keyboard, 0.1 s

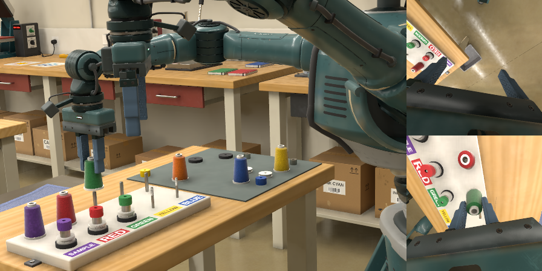R -248 358 1349, -1 100 0, -79 -1 61, 31. L -111 199 1013, 0 100 0, 0 0 -100, 110. Base. Camera 479, -1 22 98, 100 5 0

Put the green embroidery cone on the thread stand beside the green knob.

R> f1 x7
